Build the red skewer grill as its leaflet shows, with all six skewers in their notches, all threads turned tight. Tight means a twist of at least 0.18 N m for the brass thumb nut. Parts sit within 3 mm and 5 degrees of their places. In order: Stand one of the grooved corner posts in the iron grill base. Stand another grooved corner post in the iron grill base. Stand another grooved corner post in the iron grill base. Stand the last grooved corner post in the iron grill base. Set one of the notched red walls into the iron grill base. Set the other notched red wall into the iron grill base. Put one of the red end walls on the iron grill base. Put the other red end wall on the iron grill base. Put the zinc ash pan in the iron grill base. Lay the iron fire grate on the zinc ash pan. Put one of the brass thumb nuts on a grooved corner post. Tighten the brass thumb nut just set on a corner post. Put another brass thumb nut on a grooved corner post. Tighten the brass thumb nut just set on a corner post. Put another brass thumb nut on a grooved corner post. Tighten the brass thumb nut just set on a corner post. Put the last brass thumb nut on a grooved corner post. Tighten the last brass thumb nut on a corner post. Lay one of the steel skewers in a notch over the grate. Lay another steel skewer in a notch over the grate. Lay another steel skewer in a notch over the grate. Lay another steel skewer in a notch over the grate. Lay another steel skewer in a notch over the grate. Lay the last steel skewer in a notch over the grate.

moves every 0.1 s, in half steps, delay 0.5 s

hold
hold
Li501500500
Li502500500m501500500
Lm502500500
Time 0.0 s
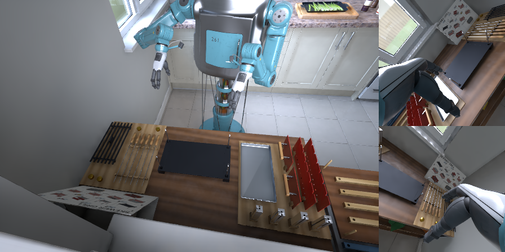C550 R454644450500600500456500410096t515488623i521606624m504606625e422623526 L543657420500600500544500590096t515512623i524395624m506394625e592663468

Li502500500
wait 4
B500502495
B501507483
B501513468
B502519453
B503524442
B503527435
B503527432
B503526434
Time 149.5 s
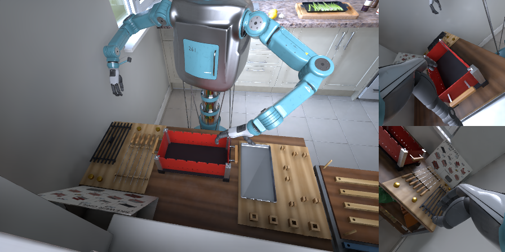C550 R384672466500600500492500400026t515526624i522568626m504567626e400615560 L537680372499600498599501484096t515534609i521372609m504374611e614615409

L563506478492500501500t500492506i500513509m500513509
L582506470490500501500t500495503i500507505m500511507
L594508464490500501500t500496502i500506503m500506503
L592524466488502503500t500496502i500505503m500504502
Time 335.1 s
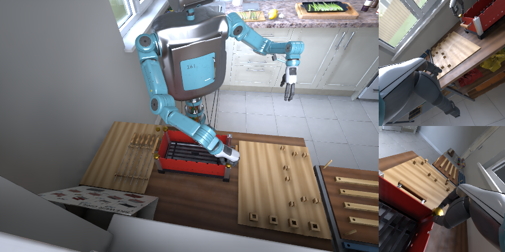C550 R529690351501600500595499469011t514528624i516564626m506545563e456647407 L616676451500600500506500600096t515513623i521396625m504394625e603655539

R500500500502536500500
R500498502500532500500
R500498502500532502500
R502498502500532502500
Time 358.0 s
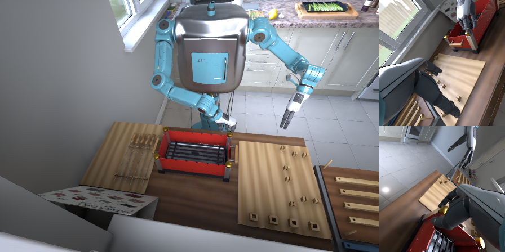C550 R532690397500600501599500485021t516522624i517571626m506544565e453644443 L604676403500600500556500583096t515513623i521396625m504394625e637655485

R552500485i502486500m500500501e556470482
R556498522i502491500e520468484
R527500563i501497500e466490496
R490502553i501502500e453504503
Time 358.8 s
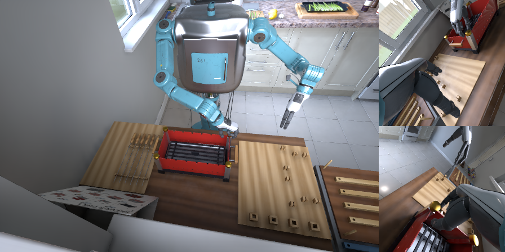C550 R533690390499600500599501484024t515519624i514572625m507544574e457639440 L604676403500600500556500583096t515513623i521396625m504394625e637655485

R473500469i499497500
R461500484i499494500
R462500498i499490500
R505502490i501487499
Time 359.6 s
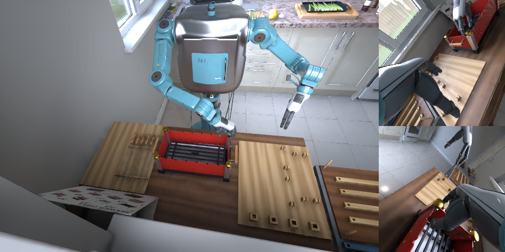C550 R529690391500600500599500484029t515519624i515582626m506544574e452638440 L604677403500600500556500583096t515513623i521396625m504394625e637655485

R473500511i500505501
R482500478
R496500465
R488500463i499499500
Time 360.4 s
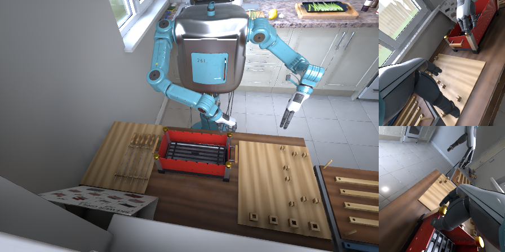C550 R532690397500600500599500484025t515519624i516575626m506544574e451637440 L604676403500600500556500583096t515513623i521396625m504394625e637656485

R561502498i503486499e563488491
R561500498i502491499e559484492
R530498501
Ri500502501
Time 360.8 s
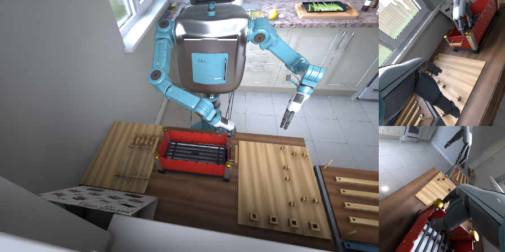C550 R529690391500600500599500484029t515519624i514582626m506544574e451636439 L604677403500600500556500583096t515513623i521396625m504394625e637656485

Ri500505501
Ri500505501
R501500508
R500500538
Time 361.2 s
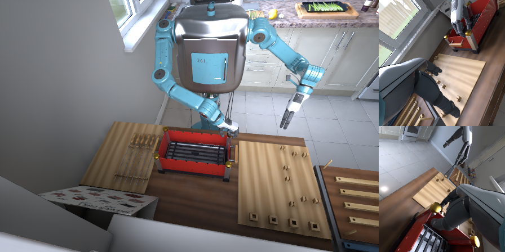C550 R535690390499600500599501483023t515519624i515570624m507544574e458634438 L604676403500600500556500583096t515513623i521396625m504394625e637655485

R494500556
R482500534
R474500499
R485500474
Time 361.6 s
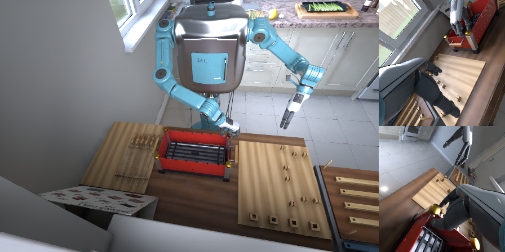C550 R535690390500600500599500484024t515519624i516572625m507544574e458634438 L604676403500600500556500583096t515513623i521396625m504394625e637655485

R495500467
R486502462
R471502471i499495499
R459500490i499493499
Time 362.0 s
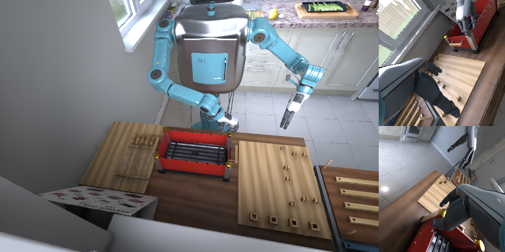C550 R534690398500600500599500484025t515519624i516574625m507544574e451635439 L604676403500600500556500583096t515513623i521396625m504394625e637655485

R470500499i500490499
R517502490i502487499
R557502492i502489499e564484489
R555500534e521486492
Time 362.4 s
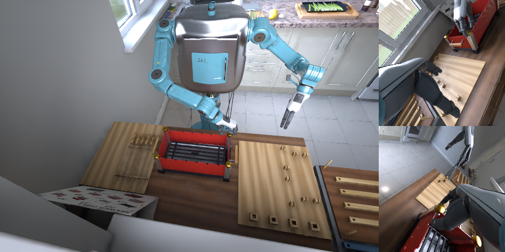C550 R532690393500600500599500484028t515519624i516580626m506544574e453635439 L604676403500600500556500583096t515513623i521396625m504394625e637655485

R523498565i501499500e468496501
R485500545i500503501e457502504
R474500503i500504501
R487500474
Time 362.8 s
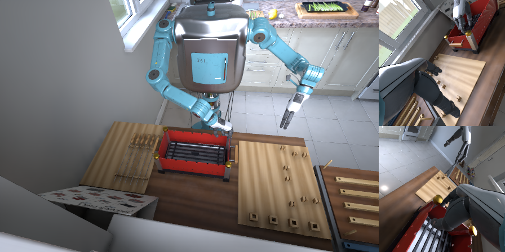C550 R528690390500600500599500483025t515519624i514573625m507544574e452635439 L603676403500600500556500583096t515513623i521396625m504394625e637655485

R496500465i499501500
R486500464
R471500471
R459500488i500493499
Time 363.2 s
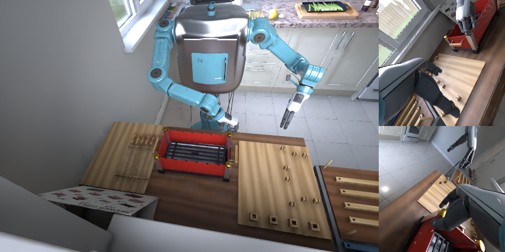C550 R533690398499600500599501484023t515519624i516570625m507544574e451634439 L604676403500600500556500583096t515513623i521396625m504394625e637655485

R470502499i501490499
R517502490i502488499
R557502492i502489499
R555500534
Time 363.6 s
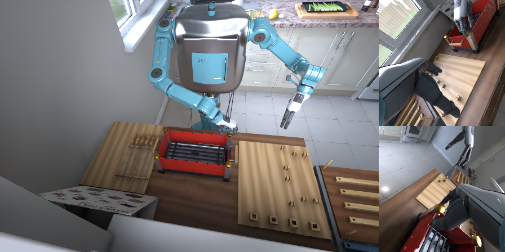C550 R532690393500600500599500484028t515519624i515580626m506544574e452634438 L604676403500600500556500583096t515513623i521396625m504394625e637655485

R523500565i501498500e470498501
R485500543i500503501
R474498501i500504501
R487500474
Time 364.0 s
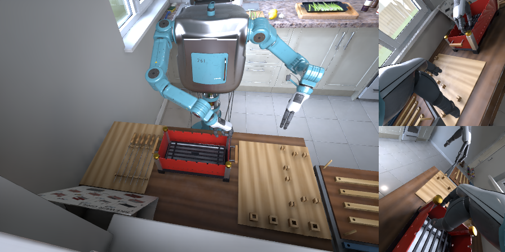C550 R526690390500600500599500483026t515519624i514577625m507544574e451634439 L604676403500600500556500583096t515513623i521396625m504394625e637655485

R496500465i500501500
R486500462i499499499
R471500471
R459500490i499493499
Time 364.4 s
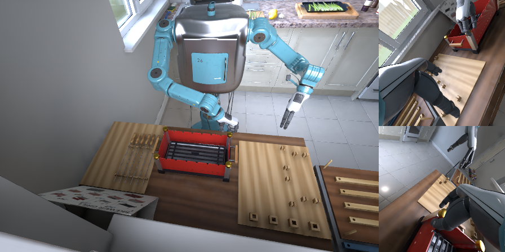C550 R533690398499600500599501484023t515519624i516570625m507544574e451633439 L604676403500600500556500583096t515513623i521396625m504394625e637656485

R470500499i500490499
R517502488i502487500
R557502490i502488500
R555500534e523496496
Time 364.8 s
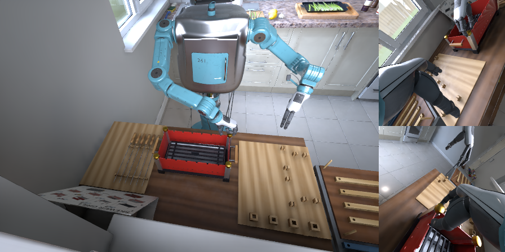C550 R532690393500600500599500484028t515519624i516580626m506544574e452633438 L604676403500600500556500583096t515513623i521396625m504394625e637655485

R521500567i500499500e468496501
R485500545i500504500
R474498503i500505500
R487500474
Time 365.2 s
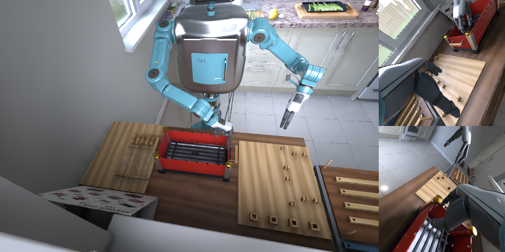C550 R528690390500600500599500483025t515519624i514574625m507544574e452634438 L604676403500600500556500583096t515513623i521396625m504394625e637655485

R496500463
R486500462i499498500
R471500473i499496500
R461500490i499493500
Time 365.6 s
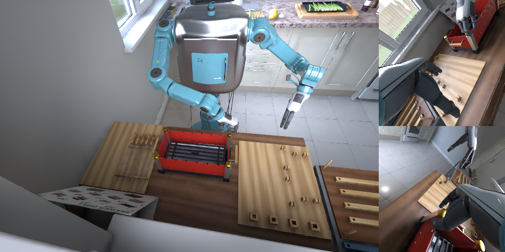C550 R533690398499600500599500484023t515519624i515570625m507544574e451633438 L604676403500600500556500583096t515513623i521396625m504394625e637655485

R472500501i500490499
R522502500i502487499
R563502497i503488499e565490491
R554500500i502492499e553488492
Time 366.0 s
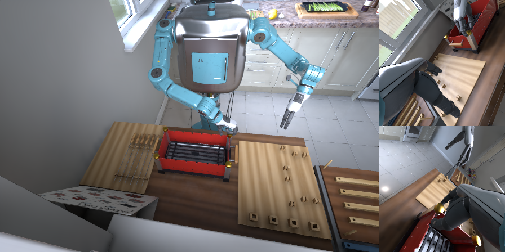C550 R532690393500600500599500484028t515519624i515580626m506544574e452633438 L604676403500600500556500583096t515513623i521396625m504394625e637655485

R522498500i501497500
Ri500503500
Ri500505501
R502500500i500505501
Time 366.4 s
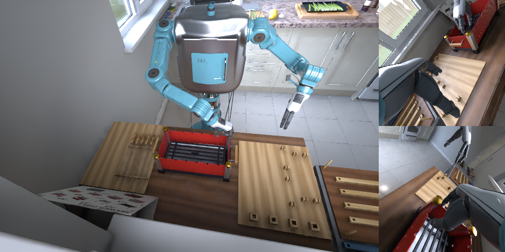C550 R527690390500600500599500483027t515519624i513579625m507544574e451633438 L604676403500600500556500583096t515513623i521396625m504394625e637655485

R503500512500498500500
R500500542500492500500
R490500553500486500500
R477500528500484500500
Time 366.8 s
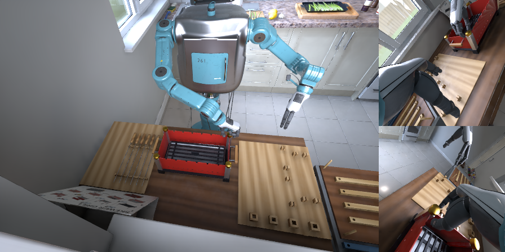C550 R535690390499600500599501484022t515519624i516569625m507544574e458632438 L604676403500600500556500583096t515513623i521396625m504394625e637655485

R475500491502484500500
R489500469502484500500
R500500464500484500500
R490500461500486500500i499497499
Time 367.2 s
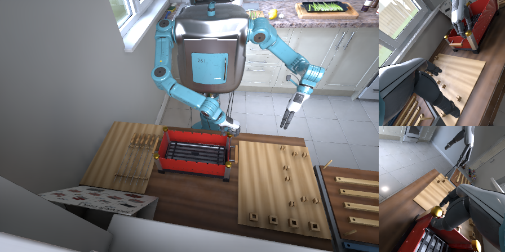C550 R535690392500600500599500485025t515519624i516574626m507544574e455632438 L604676403500600500556500583096t515513623i521396625m504394625e637656485

R475500467500486500500i498495499
R462500478500486500500i499493499
R471500489500486502500i500489499
R507500493500486502500i502488499
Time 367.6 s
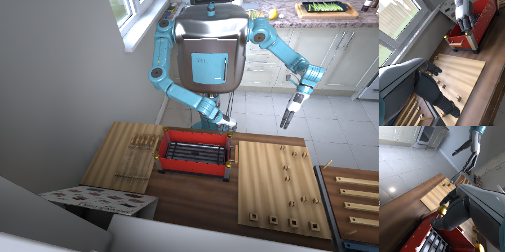C550 R532690395500600501600500498026t515519624i516577626m506544574e454633438 L604676403500600500556500583096t515513623i521396625m504394625e637656485

R545500495500488500500i502488499
R558500500500490500500i502493499
R538500518i501499500
R511498533i500504501
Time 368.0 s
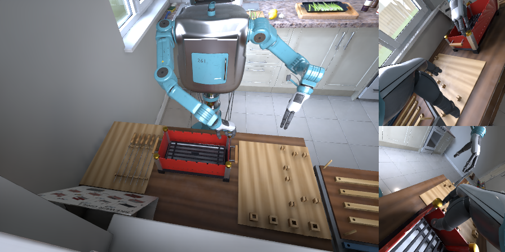C550 R530690389500600501600500508029t515519624i514582626m506544574e460632438 L604677403500600500556500583096t515513623i521396625m504394625e637656485

R495500532i500505501e445512492
R498500516500498500500e474498499
Ri500502500
Rt500501500i499500500
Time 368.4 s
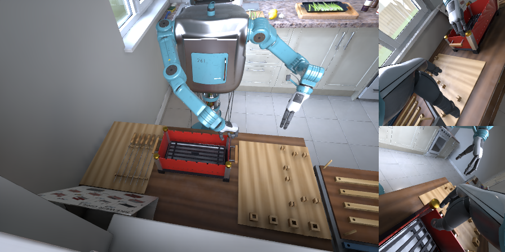C550 R534690388500600501599500517023t515519624i515569624m507544574e474630439 L604676403500600500556500583096t515513623i521396625m504394625e637655485

Rt500505500i500496500
hold
Rt500504500i500495500
Rt500504500i500496500
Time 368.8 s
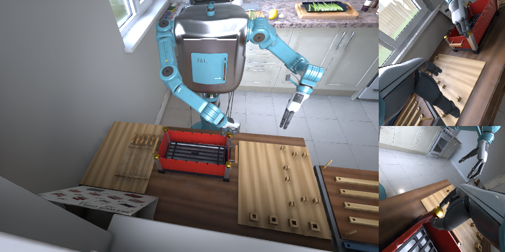C550 R535690393499600500598500518024t515519624i515573625m507544574e467631438 L604676403500600500556500583096t515513623i521396625m504394625e637655485

R500500500i500496500
Rt500503500i500495500
Rt500504500
Rt500501500i500498500
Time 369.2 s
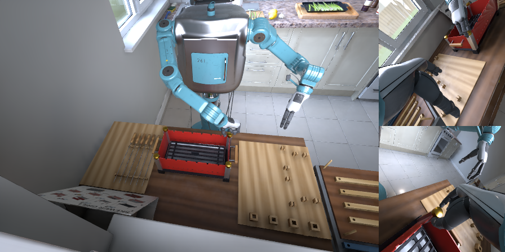C550 R535690393500600500598500519020t515523624i515571625m507544574e467631438 L604676403500600500556500583096t515513623i521396625m504394625e637656485

Rt501514496i502487496m500500498
Rt502525492i504476491m500500497
Rt503531488i505470487m500500497
Rm500500497
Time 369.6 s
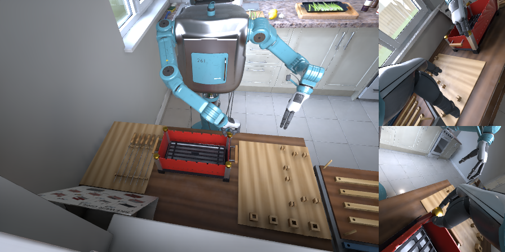C550 R536690393499600500598500519014t515526624i515566626m507544574e467631438 L604676403500600500556500583096t515513623i521396625m504394625e637656485

Rt503530488i504470487m500500497
Rm500500497
Rm500500497
Rt504530488m500500497
hold
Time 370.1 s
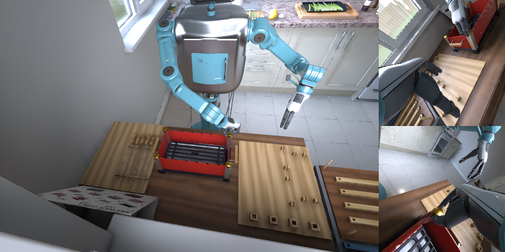C550 R536690393499600500598501519010t515529624i516564625m507544572e467631438 L604676403500600500556500583096t515513623i521396625m504394625e637656485

Rt506530488i502471487m500500497
hold
R500496502
Rt507531487m500501498
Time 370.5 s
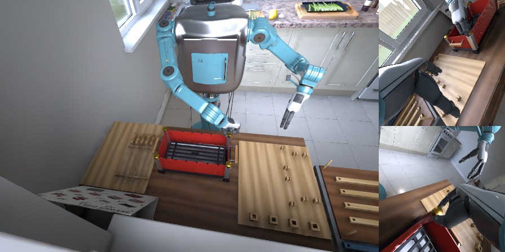C550 R536690393500600500598500519010t514529624i519564625m507544568e467631438 L604676403500600500556500583096t515513623i521396625m504394625e637656485

R500496500500502500500
R500496500500516500500
R500496502500530500500
R500496502500538500500
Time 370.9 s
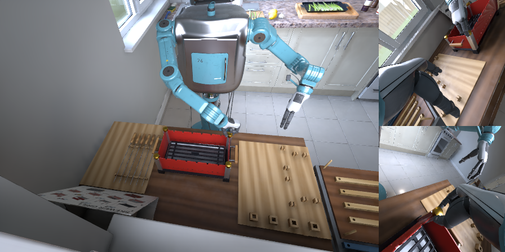C550 R536691393500600501598500519010t514529624i516563625m507544565e467631438 L604676403500600500556500583096t515513623i521396625m504394625e637656485

R500496502500540500500
R500496502500540500500
R500496502500538500500
R502496500500540500500
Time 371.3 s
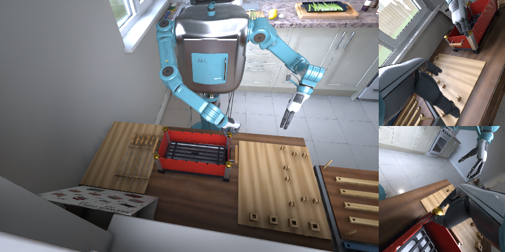C550 R536691393500600501599500517010t515529624i515563625m507545563e465632438 L604676403500600500556500583096t515513623i521396625m504394625e637656485

R502496500500540500500
R502496502498536500500e484480496
R500496500498534500500
R500496500500532500500
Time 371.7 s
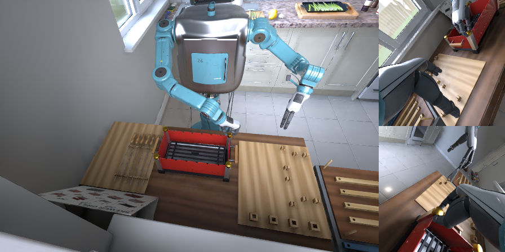C550 R535691393499600501599501490010t515529624i515563625m507545563e457632438 L604676403500600500556500583096t515513623i521396625m504394625e637656485

R500496500500532500500
R500496500500532500500
R500494500500532500500t510531488i505472488
R500494500500524502500
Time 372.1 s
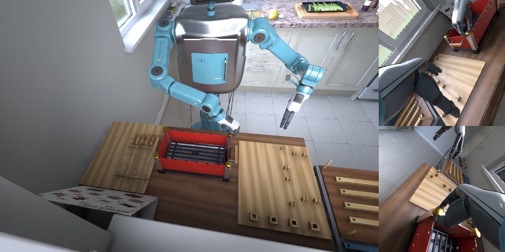C550 R536691393500600501593500463010t513529624i515563625m507545563e452630437 L604676403500600500556500583096t515513623i521396625m504394625e637655485

R500496500502516502500t512531488
R502496500502512500500
R502496500500512500500
R500496500500512502500t512532487
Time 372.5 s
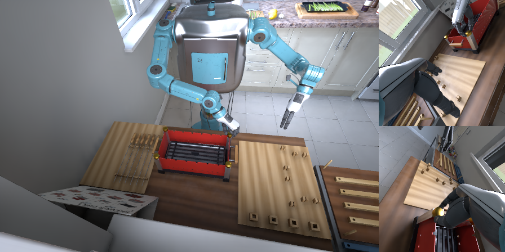C550 R536691393500600500580500441010t511529624i515563625m507545563e451629437 L604676403500600500556500583096t515513623i521396625m504394625e637655485

R500496500500512502500
R500496500500518500500e506494497
R500496500500526500500
R500496500500524502500
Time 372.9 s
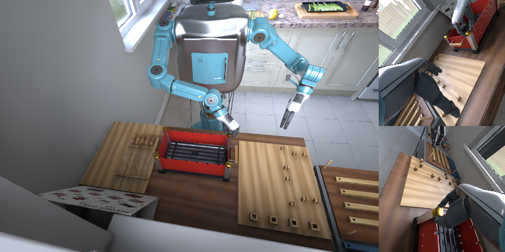C550 R536691393500600500572500431010t512529624i518563625m507545563e452629437 L604676403500600500556500583096t515513623i521396625m504394625e637655485

R500496500502518502500t513532487
R500500500500494500500
hold
Rt514532487
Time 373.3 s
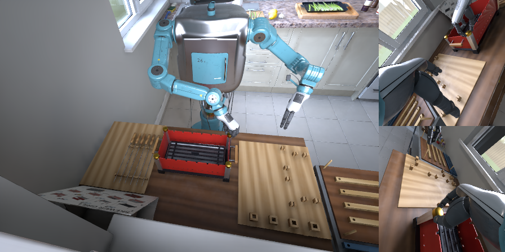C550 R536691393500600500565500424010t512528624i518562625m507545563e452629437 L604676403500600500556500583096t515513623i521396625m504394625e637655485

hold
hold
hold
R500500500500496500500t511526491i501477490
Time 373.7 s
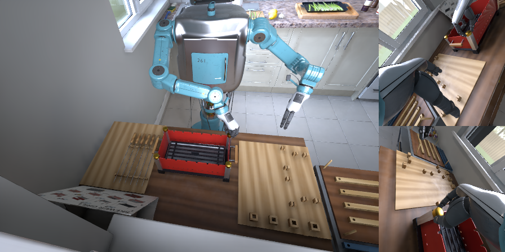C550 R536691393500600500558500419010t512528624i518562625m507545563e453630437 L604676403500600500556500583096t515513623i521396625m504394625e637655485

R500498500500490500500t505510497i500491497
Rt500499500i501500500
R498494500t500499500i503501500
R500486500t500499500i501502500
R500476500t500499500i501501500
